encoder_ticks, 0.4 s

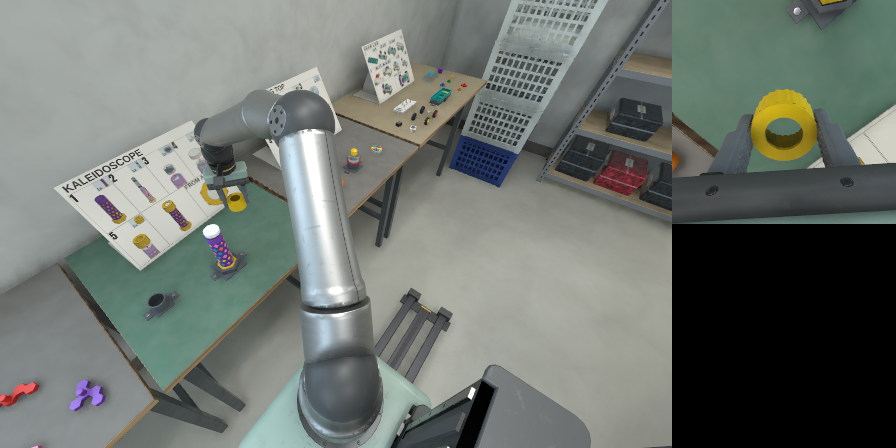R joints 45 47 40 83 -32 61 -144, 600 -206 952, 0 0 -100, 57 82 0, 51. Torso joints 528. Base. Camera -19 88 1537, 41 -52 -75, -79 -62 0
2559,2579,2499,2995,1685,2747,411,51,528,0,0,2048

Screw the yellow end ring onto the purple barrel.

2595,2480,2607,3111,1691,2769,225,45,527,0,0,2048
